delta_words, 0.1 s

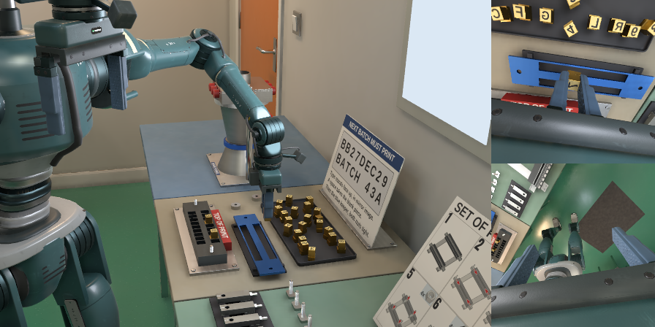R -202 229 736, 0 100 0, -46 0 -89, 110. L 57 661 1309, 1 100 0, 15 0 -99, 15. Base. Camera 749, 0 38 93, 100 0 0

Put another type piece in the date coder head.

R right 0 L left 44 cw 27 tipleft 1 close 15 B500500500
